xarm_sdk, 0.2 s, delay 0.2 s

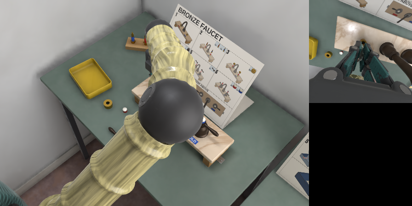R 708 -346 175, 1 0 -100, -50 -87 0, 8. Camera -14 -563 1129, 54 18 -82, 29 -96 -1
arm.set_servo_cartesian([708.2, -346.1, 175.2, -179.7, -0.2, -29.8])
arm.set_gripper_position(61)

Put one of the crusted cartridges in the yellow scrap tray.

arm.set_servo_cartesian([724.5, -266.7, 162.0, -180.0, 0.0, -29.8])
arm.set_gripper_position(1)
